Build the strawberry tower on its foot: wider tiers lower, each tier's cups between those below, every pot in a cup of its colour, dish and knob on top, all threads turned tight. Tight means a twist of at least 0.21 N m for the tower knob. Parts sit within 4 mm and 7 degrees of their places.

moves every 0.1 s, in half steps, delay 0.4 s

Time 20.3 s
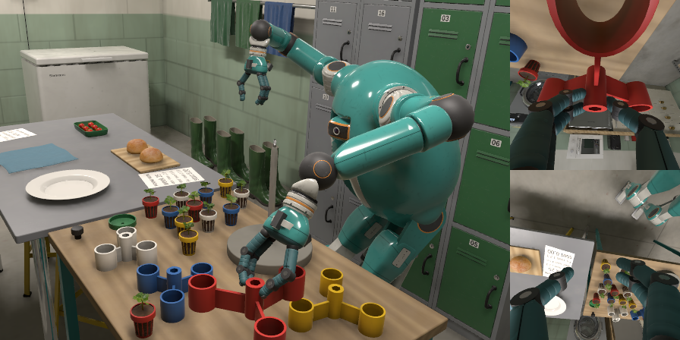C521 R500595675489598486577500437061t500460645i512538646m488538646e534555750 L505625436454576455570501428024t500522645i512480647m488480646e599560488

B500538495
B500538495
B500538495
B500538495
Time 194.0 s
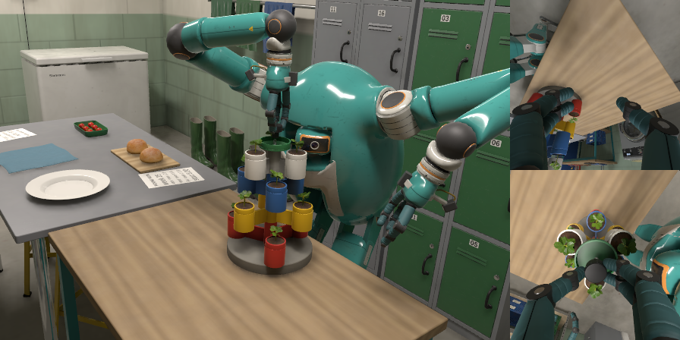C521 R515581542500600500533500595022t500479645i512519647m488518647e454537582 L573619481457590510476500403061t500540646i512461647m488461647e656544517

hold
R500504500
hold
hold
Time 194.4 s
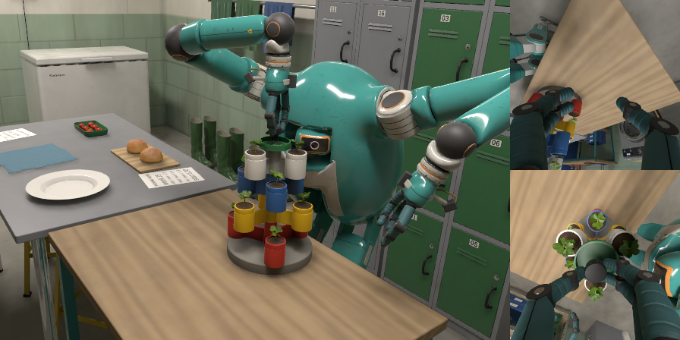C521 R514583542500600498533502595022t500479645i512519647m488518647e453538582 L573619481457590510476500403061t500540646i512461647m488461647e656544517

R500498500
R500492500
R502492501
hold
R500498500t500513495i500489496m500490497
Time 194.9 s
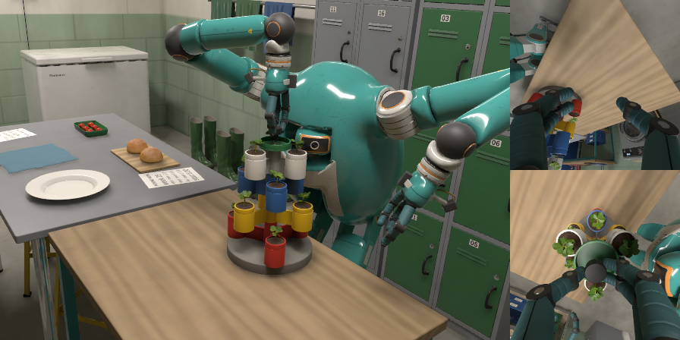C521 R514583542500600498533502595022t500479645i512519647m488518647e453538582 L573619481457590510476500403061t500540646i512461647m488461647e656544517

hold
hold
hold
R500502500501500498500
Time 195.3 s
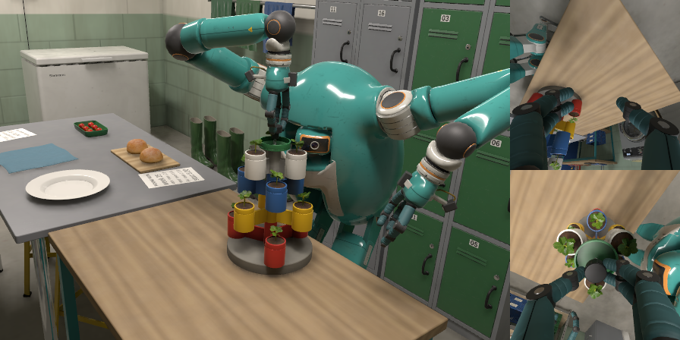C521 R515582542500600498533501595022t500479645i512519647m488518647e453538582 L573619481457590510476500403061t500540646i512461647m488461647e656544517

R500506500499500497500
R500508500
R500508500
R500506500
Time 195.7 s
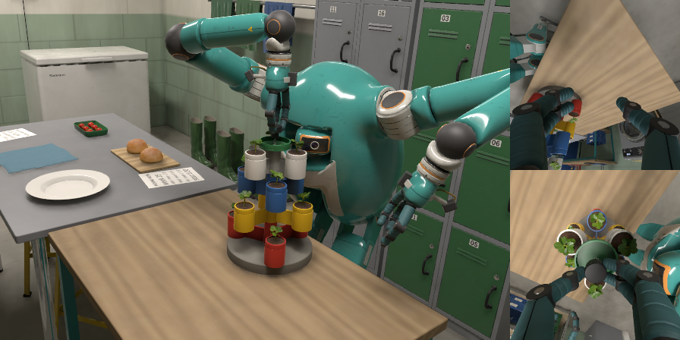C521 R515582542500600498533501595022t500479645i512519647m488519647e453538582 L573619481457590510476500403061t500540646i512461647m488461647e656544517

hold
hold
hold
hold
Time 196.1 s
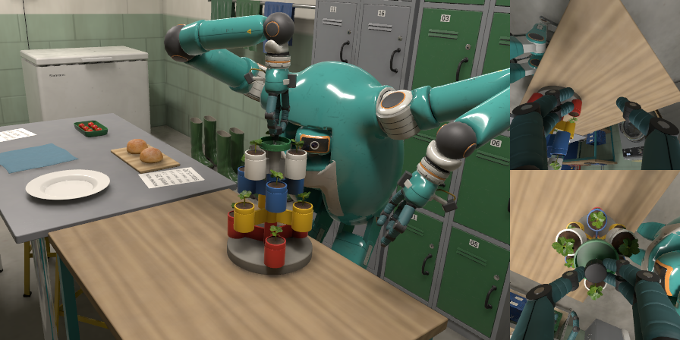C521 R515583542502600498533502595022t500479645i512519647m488518647e452539583 L573619481457590510476500403061t500540646i512461647m488461647e656544517

R500498500e501492504
R500492500
R500492500
hold
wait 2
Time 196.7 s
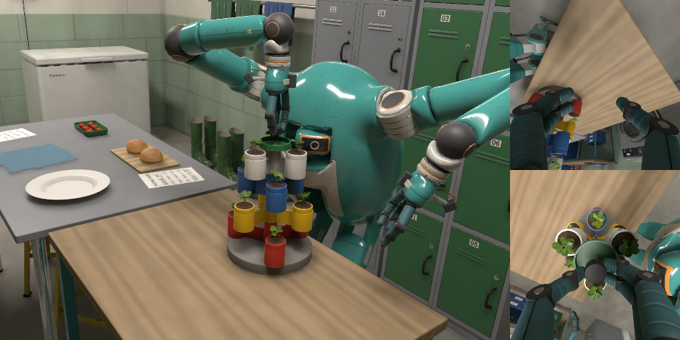C521 R515583542502600498533502595022t500479645i512519647m488518647e453537583 L573619481457590510476500403061t500540646i512461647m488461647e656544517

hold
R500502500
R497506501499500497500
R497508501
R500506500
R502504501
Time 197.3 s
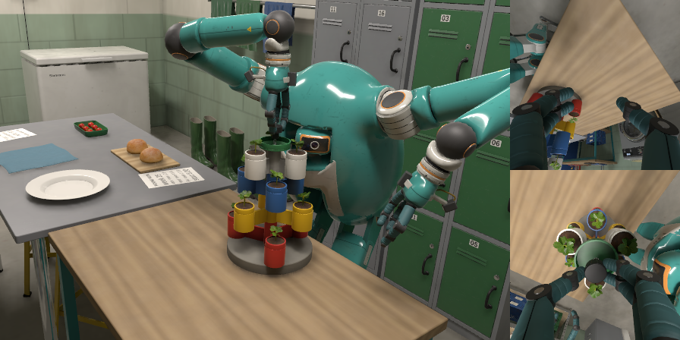C521 R515582542502600498533502595022t500479645i512519647m488518647e453537583 L573619481457590510476500403061t500540646i512461647m488461647e656544517

hold
hold
hold
hold
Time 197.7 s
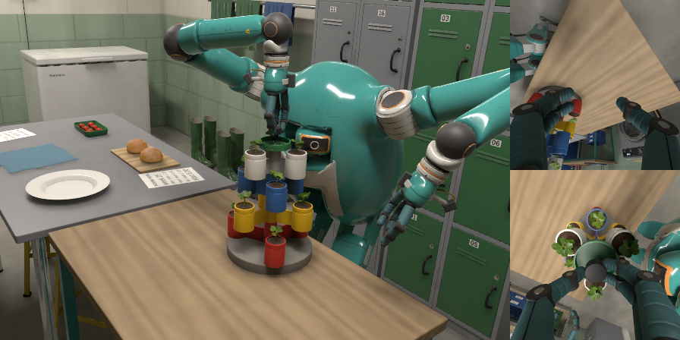C521 R515583542503600497533502595022t500479645i512519647m488518647e452538583 L573619481457590510476500403061t500540646i512461647m488461647e656544517

R501508498
R501514498
R500512500
hold
